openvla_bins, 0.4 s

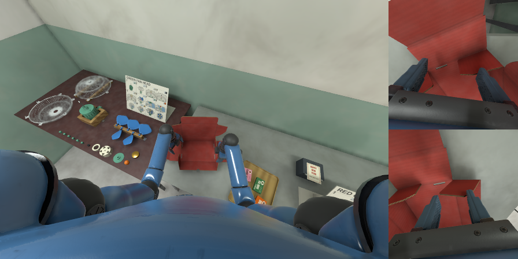R 157 176 843, -12 54 83, -3 84 -55, 51. L -121 120 913, 16 51 84, 54 -76 36, 94. Base. Camera 912, 0 -54 -84

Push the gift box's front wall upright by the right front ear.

128 111 139 128 128 128 136 128 128 128 128 128 128 255 128 128 128
